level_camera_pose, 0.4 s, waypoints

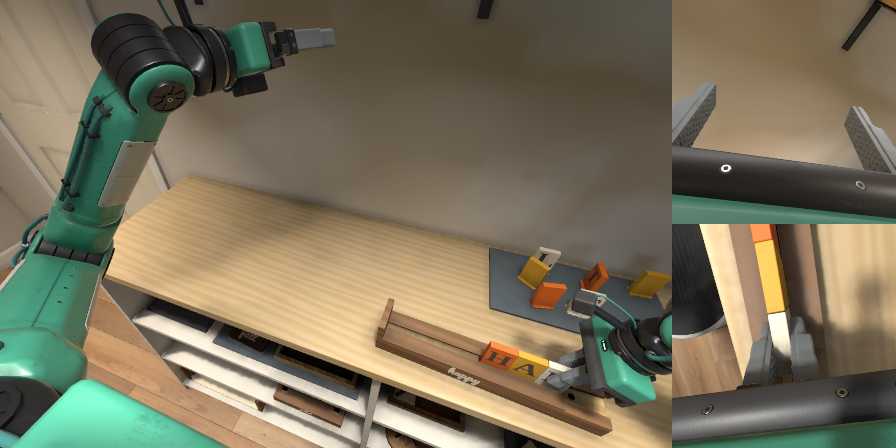R 365 521 215, -32 94 13, 40 1 92, 11. L -57 100 496, 66 7 75, 73 -32 -61, 110. Base. Camera 594, 0 66 75, 100 0 0
R591630304468594513540501592011 L486525374566507575573468439110 B500500500

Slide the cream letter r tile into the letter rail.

R591630304468594513540501592000
